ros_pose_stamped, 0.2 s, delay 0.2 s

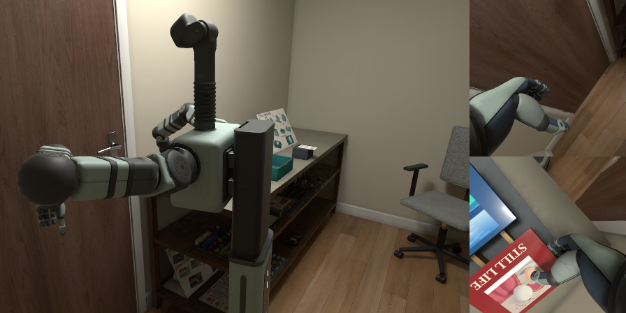R 436 -570 821, -32 -71 -62, 26 57 -78, 41, tips 12 12 105, 18 67 105, 3 66 105, -11 67 102. L 406 250 947, 0 0 -100, -90 43 0, 66, tips 12 0 105, 18 -78 105, 4 -78 105, -11 -79 102. Base. Camera -302 890 1413, 27 -92 -29, -96 -29 2
right_pose: {position: {x: 0.4359, y: -0.5700, z: 0.8213}, orientation: {x: -0.188, y: -0.881, z: 0.424, w: 0.090}}
right_gripper: {position: 0.0414}
right_thumb: {thumb_x: 0.0124, thumb_y: 0.0123, thumb_z: 0.1045}
right_index: {index_x: 0.0179, index_y: 0.0667, index_z: 0.1055}
right_middle: {middle_x: 0.0033, middle_y: 0.0659, middle_z: 0.1050}
right_ring: {ring_x: -0.0107, ring_y: 0.0668, ring_z: 0.1021}
left_pose: {position: {x: 0.4063, y: 0.2503, z: 0.9466}, orientation: {x: 0.536, y: -0.844, z: 0.000, w: 0.002}}
left_gripper: {position: 0.0657}
left_thumb: {thumb_x: 0.0121, thumb_y: -0.0001, thumb_z: 0.1045}
left_index: {index_x: 0.0178, index_y: -0.0784, index_z: 0.1052}
left_middle: {middle_x: 0.0036, middle_y: -0.0784, middle_z: 0.1052}
left_ring: {ring_x: -0.0106, ring_y: -0.0791, ring_z: 0.1024}
base: {forward: 0.0000, left: 0.0000, turn_left: 0.000}

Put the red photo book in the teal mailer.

right_pose: {position: {x: 0.4344, y: -0.5717, z: 0.8238}, orientation: {x: -0.177, y: -0.834, z: 0.511, w: 0.111}}
right_gripper: {position: 0.0184}
right_thumb: {thumb_x: 0.0137, thumb_y: 0.0292, thumb_z: 0.1024}
right_index: {index_x: 0.0179, index_y: 0.0571, index_z: 0.1045}
right_middle: {middle_x: 0.0033, middle_y: 0.0603, middle_z: 0.1049}
right_ring: {ring_x: -0.0107, ring_y: 0.0608, ring_z: 0.1021}
left_pose: {position: {x: 0.4058, y: 0.2501, z: 0.9469}, orientation: {x: 0.536, y: -0.844, z: 0.001, w: 0.002}}
left_gripper: {position: 0.0658}
left_thumb: {thumb_x: 0.0121, thumb_y: 0.0000, thumb_z: 0.1045}
left_index: {index_x: 0.0177, index_y: -0.0786, index_z: 0.1052}
left_middle: {middle_x: 0.0036, middle_y: -0.0786, middle_z: 0.1052}
left_ring: {ring_x: -0.0105, ring_y: -0.0793, ring_z: 0.1023}
